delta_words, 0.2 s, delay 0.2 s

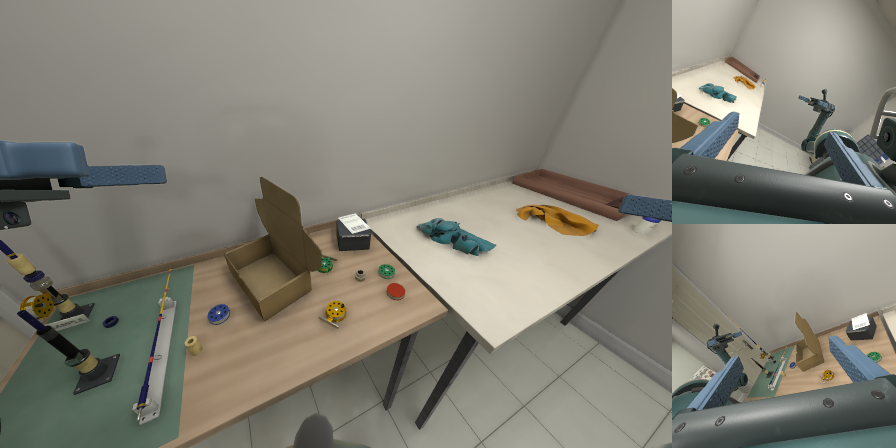R 298 95 174, -79 7 60, 57 42 70, 110. L -192 69 191, 96 7 28, 28 -41 -87, 110. Base. Head -4 34. Camera 529, 0 55 83, 100 0 0

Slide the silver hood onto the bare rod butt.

R left 1 up 1 near 2 tipaway 0 L left 1 near 2 tipaway 0 B512492485
